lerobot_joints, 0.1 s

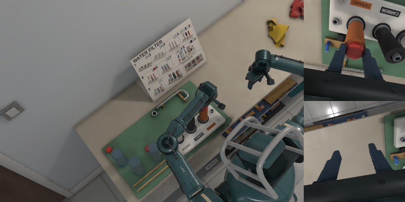R joints 103 78 -82 116 102 -107 40, 361 -360 1063, 0 0 -100, 0 100 0, 54. L joints 96 -5 -86 75 87 -94 80, 452 -110 1010, 13 0 -99, 0 100 0, 33. Torso joints 381. Base. Camera -39 374 2393, 44 -20 -88, -62 -78 -13
{"right_j1.pos": 103.0, "right_j2.pos": 78.2, "right_j3.pos": -81.7, "right_j4.pos": 116.4, "right_j5.pos": 101.8, "right_j6.pos": -107.3, "right_j7.pos": 40.1, "right_grip.pos": 49, "left_j1.pos": 95.8, "left_j2.pos": -5.0, "left_j3.pos": -85.8, "left_j4.pos": 74.9, "left_j5.pos": 87.4, "left_j6.pos": -93.7, "left_j7.pos": 79.8, "left_grip.pos": 30, "t1.pos": 380.6, "forward.pos": 0.0, "left.pos": 0.0, "turn_left.pos": 0.0}

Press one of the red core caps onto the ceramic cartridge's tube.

{"right_j1.pos": 102.9, "right_j2.pos": 78.2, "right_j3.pos": -81.8, "right_j4.pos": 116.4, "right_j5.pos": 101.8, "right_j6.pos": -107.3, "right_j7.pos": 40.0, "right_grip.pos": 49, "left_j1.pos": 95.4, "left_j2.pos": -5.2, "left_j3.pos": -86.0, "left_j4.pos": 74.7, "left_j5.pos": 87.2, "left_j6.pos": -93.6, "left_j7.pos": 79.7, "left_grip.pos": 0, "t1.pos": 380.6, "forward.pos": -0.1, "left.pos": 0.2, "turn_left.pos": 0.0}
